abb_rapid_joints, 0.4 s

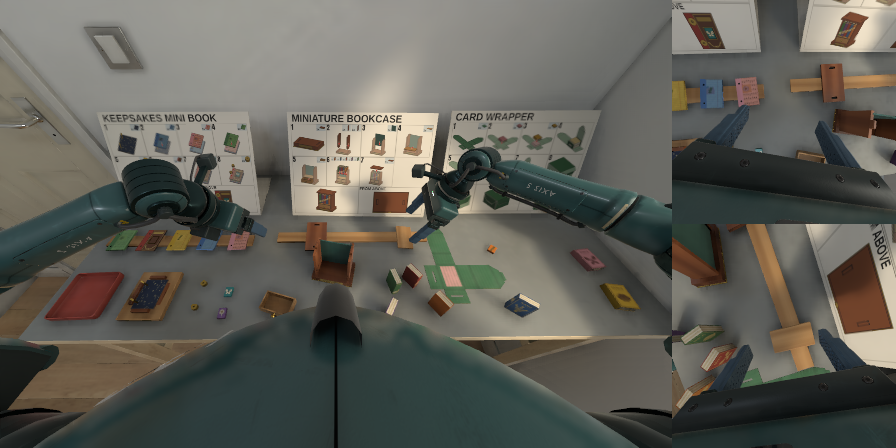R joints 67 52 -79 93 -88 68 -47, 493 -205 85, 5 37 -93, 99 -12 0, 92. L joints 48 60 -53 132 -125 84 46, 422 210 158, 43 -12 -89, -27 -96 -1, 93. Torso joints 415. Base. Head 0 50. Camera 107 0 539, 65 0 -76, 0 -100 0
T_ROB_R: MoveAbsJ [67.4,51.7,-78.8,92.6,-88.3,68.2,-46.6], vmax, fine, tool0;
T_ROB_R: g_MoveTo 92.5;
T_ROB_L: MoveAbsJ [47.9,60.1,-53.1,131.8,-125.2,83.9,46.5], vmax, fine, tool0;
T_ROB_L: g_MoveTo 92.6;
Set_torso [415.2];
Set_base [0.0,0.0,0.0];
Set_head [0.0,49.7];

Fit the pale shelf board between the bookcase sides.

T_ROB_R: MoveAbsJ [65.5,52.0,-78.6,88.0,-87.3,66.8,-52.8], vmax, fine, tool0;
Set_base [-0.1,0.0,0.0];
